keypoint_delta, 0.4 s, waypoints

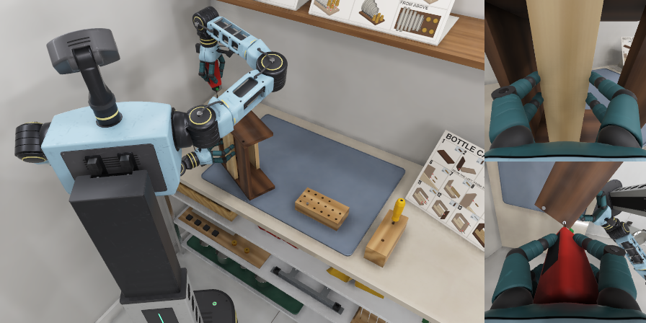R -171 844 1288, -2 100 0, -41 0 -91, 20, tips 19 -18 129, 19 18 129, -19 17 130, -19 -15 129. L -146 1102 1200, 87 0 50, 50 0 -87, 62, tips 19 38 130, 19 -40 131, -19 -40 131, -19 38 131. Base. Camera 1291, -6 71 71, 100 8 0

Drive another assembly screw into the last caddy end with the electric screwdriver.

R502500502491499486508499512t499532482i500454466m500455466r500543466 L501500500493499514507499489t500462489i499557472m499556473r499445474 B500500500
